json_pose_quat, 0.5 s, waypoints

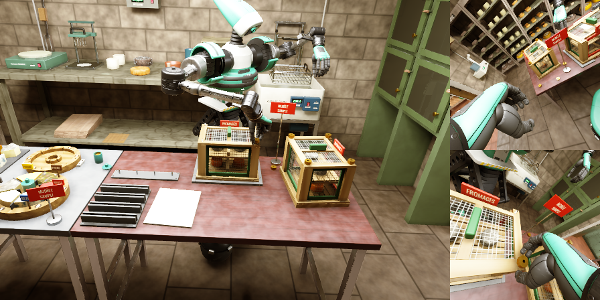R 419 -272 210, 3 1 -100, -25 97 0, 36, tips 15 21 125, 24 72 126, 7 72 125, -10 40 63, -22 40 57. L 323 307 384, 0 0 -100, -79 61 0, 32, tips 15 -24 124, 21 -70 125, 4 -70 125, -13 -71 122, -28 -73 109. Base. Camera 1138 -1185 766, -62 63 -47, 70 71 3
{"right": {"position": [0.419, -0.272, 0.210], "rotation": [0.017, -0.124, 0.992, 0.003], "gripper": 0.036, "thumb": [0.015, 0.021, 0.125], "index": [0.024, 0.072, 0.126], "middle": [0.007, 0.072, 0.125], "ring": [-0.010, 0.040, 0.063], "little": [-0.022, 0.040, 0.057]}, "left": {"position": [0.323, 0.307, 0.384], "rotation": [0.002, 0.443, -0.896, -0.002], "gripper": 0.032, "thumb": [0.015, -0.024, 0.124], "index": [0.021, -0.070, 0.125], "middle": [0.004, -0.070, 0.125], "ring": [-0.013, -0.071, 0.122], "little": [-0.028, -0.073, 0.109]}, "base": [0.000, 0.000, 0.000]}

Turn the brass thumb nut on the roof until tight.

{"right": {"position": [0.401, -0.254, 0.208], "rotation": [0.005, -0.124, 0.992, 0.001], "gripper": 0.035, "ring": [-0.010, 0.040, 0.065], "little": [-0.022, 0.040, 0.059]}, "left": {"position": [0.323, 0.306, 0.384], "thumb": [0.015, -0.023, 0.124], "index": [0.021, -0.071, 0.125], "ring": [-0.013, -0.070, 0.122], "little": [-0.028, -0.072, 0.109]}, "base": [0.001, 0.000, 0.000]}
